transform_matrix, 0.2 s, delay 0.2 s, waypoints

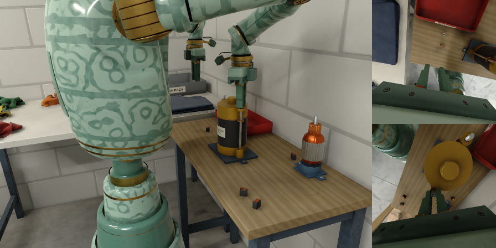R 373 -67 981, 0 -1 -100, 76 65 -1, 12. L 343 257 1013, -1 0 -100, -3 -100 0, 23. Base. Camera -77 -857 1243, 29 89 -34, 94 -33 -4
right matrix: -0.650 0.760 0.004 0.373 0.760 0.650 -0.013 -0.067 -0.013 -0.005 -1.000 0.981; gripper: 0.012
left matrix: 1.000 -0.030 -0.009 0.343 -0.030 -1.000 0.001 0.257 -0.009 0.000 -1.000 1.013; gripper: 0.023
base: 0.000 0.000 0.000

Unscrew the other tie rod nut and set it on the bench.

right matrix: -1.000 -0.026 0.003 0.374 -0.027 1.000 -0.014 -0.067 -0.003 -0.015 -1.000 0.981; gripper: 0.000
left matrix: 0.999 -0.030 -0.009 0.344 -0.030 -1.000 0.001 0.256 -0.009 0.000 -1.000 1.012
